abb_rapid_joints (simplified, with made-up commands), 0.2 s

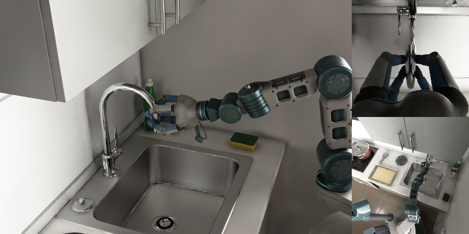R joints -20 -41 4 116 14 -14 -38, 564 504 1158, 67 69 -26, -38 63 68, 19, tips 0 -20 157, 21 0 157, 0 18 156, -18 0 156. Torso joints 565. Camera -562 896 1790, 81 -34 -47, -40 -92 -2
MoveAbsJ [-19.9,-40.5,3.6,116.2,14.5,-13.9,-37.8], v10, fine, tool0;
g_MoveTo 18.6;
Set_thumb [0.0,-20.0,157.1];
Set_index [20.5,0.0,157.5];
Set_middle [0.0,17.6,156.1];
Set_ring [-18.0,0.0,156.1];
Set_torso [565.4];

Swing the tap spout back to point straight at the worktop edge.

MoveAbsJ [-21.8,-40.6,3.7,116.3,17.3,-13.5,-36.1], v50, fine, tool0;
g_MoveTo 19.5;
Set_thumb [0.0,-18.5,156.6];
Set_index [18.7,0.0,156.8];
Set_middle [0.0,19.6,156.9];
Set_ring [-19.8,0.0,156.9];
